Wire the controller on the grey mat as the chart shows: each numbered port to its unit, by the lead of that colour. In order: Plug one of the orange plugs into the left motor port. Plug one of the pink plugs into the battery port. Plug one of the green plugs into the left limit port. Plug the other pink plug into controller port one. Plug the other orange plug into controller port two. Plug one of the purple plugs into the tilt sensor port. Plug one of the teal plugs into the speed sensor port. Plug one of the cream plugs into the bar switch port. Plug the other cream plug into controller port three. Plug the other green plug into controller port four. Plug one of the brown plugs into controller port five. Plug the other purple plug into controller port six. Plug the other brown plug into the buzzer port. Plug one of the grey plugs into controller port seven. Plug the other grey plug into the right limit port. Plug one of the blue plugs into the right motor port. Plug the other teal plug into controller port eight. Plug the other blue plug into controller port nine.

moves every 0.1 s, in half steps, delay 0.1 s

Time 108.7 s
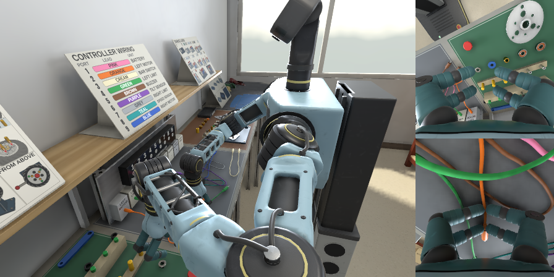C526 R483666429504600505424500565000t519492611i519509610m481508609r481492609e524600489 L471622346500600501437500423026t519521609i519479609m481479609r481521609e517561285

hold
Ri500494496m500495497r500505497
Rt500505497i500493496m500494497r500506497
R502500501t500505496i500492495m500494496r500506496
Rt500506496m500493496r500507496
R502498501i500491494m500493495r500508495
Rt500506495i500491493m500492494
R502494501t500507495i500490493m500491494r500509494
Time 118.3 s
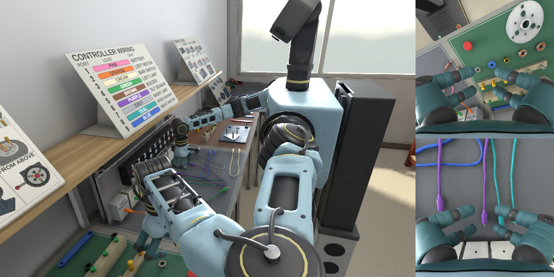C526 R465654484500600500469500405027t519479609i519522609m481522610r481479609e535588512 L471622346500600500437500423026t519521609i519479609m481479609r481521609e517561285

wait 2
R504514501501500502500t500505500i500495500m500495500r500505500e498498501
R506530500501500504500
R506548500502500506500t500501499i500499499m500499499r500501499
R506556500502500508500t500503498i500495497m500495497r500505497
R504556501502500508500t500501500i500499500m500499500r500501500
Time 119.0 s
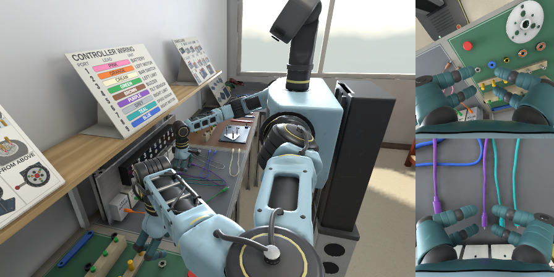C526 R465658484499600501469500405019t519483609i519518609m481518609r481482609e536589512 L471622346500600500437500423026t519521609i519479609m481479609r481521609e517561285

R504546501502500508500t500503500i500497499m500496499r500504499
R502528501t500503499i500495498m500495498r500505498
R504514501t500500501i500500501m500500501r500500501
Rt500499501
Rr500497502
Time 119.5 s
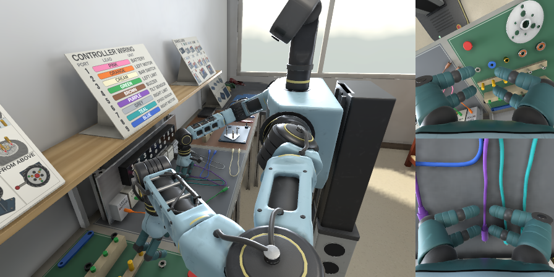C526 R465666484495600502469500405012t518486608i519514607m481513607r481487607e537592511 L471622346500600501437500423026t519521609i519479609m481479609r481521609e517561285

hold
Rt500499500m500501500
Rt500505500i500495500m500495500r500505500
hold
Rt500505500m500495500r500505500
Rt500505500i500495500m500495500r500505500
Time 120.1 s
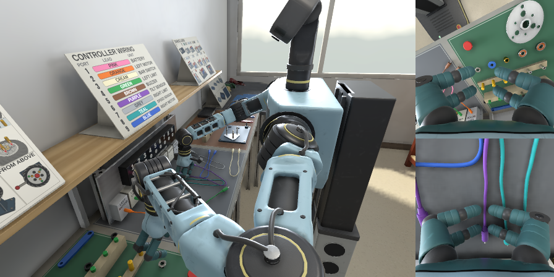C526 R465667484494600502469500405007t519488609i519512609m481512609r481488609e537592511 L471622346500600500437500423026t519521609i519479609m481479609r481521609e517561285

Rt500505500i500495500m500495500r500505500
Rt500505500i500495500m500495500r500505500
Rt500504500i500495500m500500499r500499500
Rt500503498i500496497m500495496r500505496
Ri500496497m500494496r500506496
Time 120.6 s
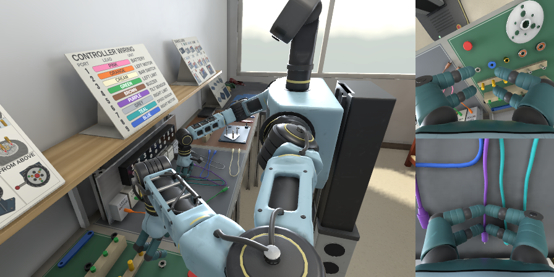C526 R466666484494600502469500405000t519494610i519507610m481509610r481491610e537592511 L471622346500600501437500423026t519521609i519479609m481479609r481521609e517561285

R500494500
R502480499
R502462499t500503498i500496497m500495497r500505497
R502440499i500495497m500494497r500506497
R509430495499498498500i500495496m500494496r500507496
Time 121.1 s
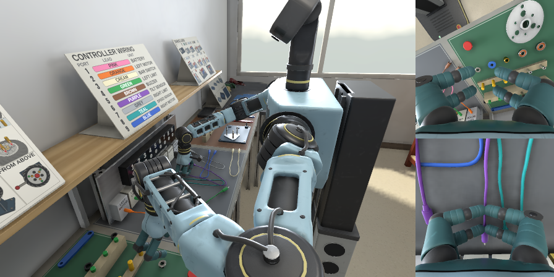C526 R465663484494600502469500405000t519495609i519507609m481507609r481493609e537591512 L470622346500600500437500423026t519521609i519479609m481479609r481521609e517561285

R523436487t500504497i500494496m500493495r500507495
R536454475499498496500i500494495m500492494r500508494
R544474458i500493495
R536490437499498496500m500491493r500509493
R515500416499498496500t500505496i500492494
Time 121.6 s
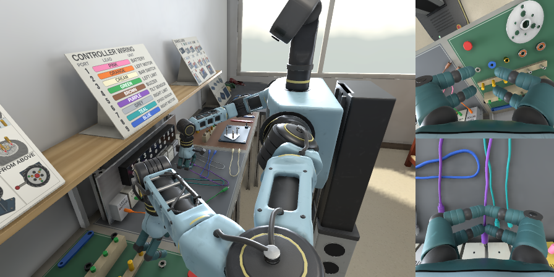C526 R471653480495600502470501405000t519495608i519506608m481507609r481493609e539588515 L471622346500600500437500423026t519521609i519479609m481479609r481521609e517561285

R489504399499498496500m500490492r500510492
R468506393498498494500t500506496i500491494
R452508402t500506496i500491493m500489491r500511491
R435512428497498497500t500506495i500490492
R423516458498498499500m500488490r500512490
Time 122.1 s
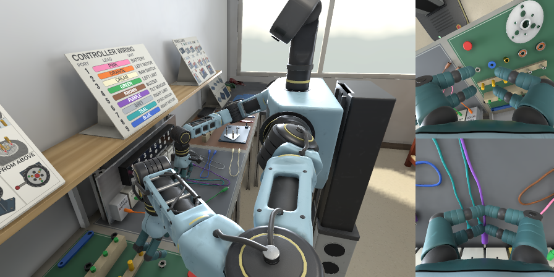C526 R466654460499600501471501404000t519495608i519506608m481507609r481493609e530591506 L470622346500600500437500423026t519521609i519479609m481479609r481521609e517561285

R414518490t500507494i500489491r500513489
R417518510m500487489
R432514516i500488490m500486488r500514488
R452510514501500502500t500507494
R476504509t500508494i500487489m500485487r500515487
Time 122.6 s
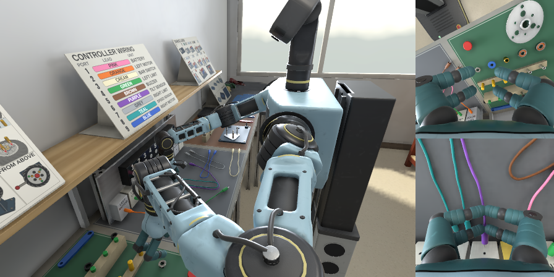C526 R451658458501600500472500404000t519495608i519506608m481507609r481493609e519591492 L470622346500600500437500423026t519521609i519479609m481479609r481521609e517561285

hold
Rt500508493i500487488m500484486r500515486
hold
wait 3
R501498502
R499494504
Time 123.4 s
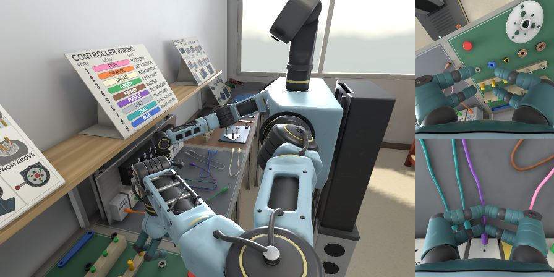C526 R448658459500600501472501404000t519496607i519505608m481507609r481493609e518590489 L470622346500600501437500423026t519521609i519479609m481479609r481521609e517561285

R495490506
R493492506
R491498505
R491504505
R491504505
